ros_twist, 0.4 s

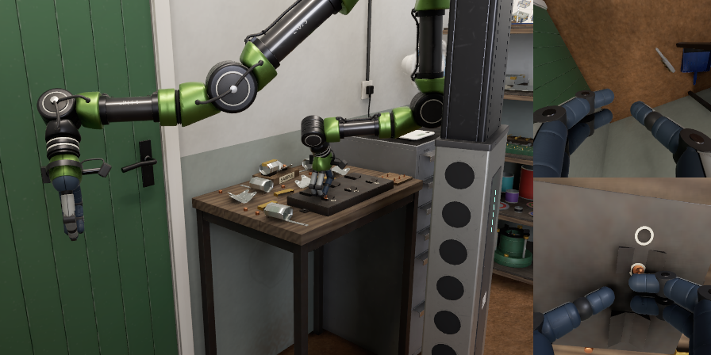R 356 -159 33, -1 0 -100, -1 100 0, 13, tips 0 -16 129, 12 15 130, -12 14 130. L 493 679 183, 0 0 -100, -77 64 0, 17, tips 0 17 146, 12 -17 147, -12 -17 147. Base. Camera -346 1274 558, 52 -81 -28, -85 -53 -2

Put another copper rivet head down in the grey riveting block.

right_twist: {linear: {x: -0.013, y: 0.018, z: 0.028}, angular: {x: 0.00, y: 0.00, z: 0.00}}
right_gripper: {position: 0.013}
right_thumb: {thumb_x: 0.000, thumb_y: 0.000, thumb_z: 0.000}
right_index: {index_x: 0.000, index_y: 0.000, index_z: 0.000}
right_middle: {middle_x: 0.000, middle_y: 0.000, middle_z: 0.000}
left_twist: {linear: {x: 0.000, y: 0.000, z: 0.000}, angular: {x: 0.00, y: 0.00, z: 0.00}}
left_gripper: {position: 0.017}
left_thumb: {thumb_x: 0.000, thumb_y: 0.000, thumb_z: 0.000}
left_index: {index_x: 0.000, index_y: 0.000, index_z: 0.000}
left_middle: {middle_x: 0.000, middle_y: 0.000, middle_z: 0.000}
cmd_vel: {linear: {x: 0.000, y: 0.000}, angular: {z: 0.000}}
